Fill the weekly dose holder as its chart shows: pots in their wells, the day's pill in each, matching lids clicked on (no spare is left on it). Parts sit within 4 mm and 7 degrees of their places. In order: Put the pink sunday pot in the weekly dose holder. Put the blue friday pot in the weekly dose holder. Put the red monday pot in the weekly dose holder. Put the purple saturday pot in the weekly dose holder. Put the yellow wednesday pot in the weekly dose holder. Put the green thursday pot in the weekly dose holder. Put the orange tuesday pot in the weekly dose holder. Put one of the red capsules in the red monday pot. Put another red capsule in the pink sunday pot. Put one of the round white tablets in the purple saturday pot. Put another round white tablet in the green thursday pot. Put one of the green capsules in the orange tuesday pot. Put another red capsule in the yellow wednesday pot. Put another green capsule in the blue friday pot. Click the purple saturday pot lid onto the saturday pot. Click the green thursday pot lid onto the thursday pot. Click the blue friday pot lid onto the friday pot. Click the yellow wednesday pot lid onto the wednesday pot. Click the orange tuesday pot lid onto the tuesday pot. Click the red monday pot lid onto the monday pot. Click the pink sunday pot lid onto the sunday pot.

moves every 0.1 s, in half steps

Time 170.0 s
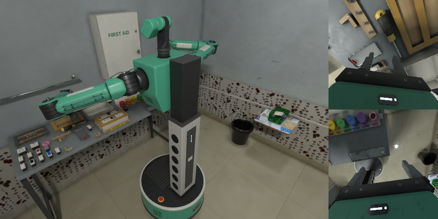C531 R507636641500600500573500568110e600592644 L326692525500600500497500600056e360614441

L431500420500496500500
L431500420
L431498420501496502500e506484478
L432496421
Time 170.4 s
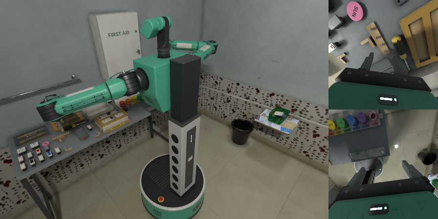C531 R507636641500600500573500568110e600592644 L311692508500600500495500600056e362611434

L432496421500496500500
L432502421
L431506420498498501500
L440516429499498503500
